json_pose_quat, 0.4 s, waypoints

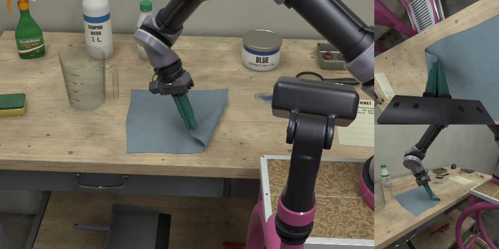R 503 348 944, -17 -36 -92, 39 83 -40, 1. Camera -622 314 1809, 79 3 -61, 5 -100 1
{"arm": {"position": [0.503, 0.348, 0.944], "rotation": [0.044, -0.214, -0.955, 0.199], "gripper": 0.001}}

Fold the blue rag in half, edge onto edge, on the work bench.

{"arm": {"position": [0.527, 0.413, 0.942], "rotation": [0.039, -0.255, -0.956, 0.138], "gripper": 0.000}}
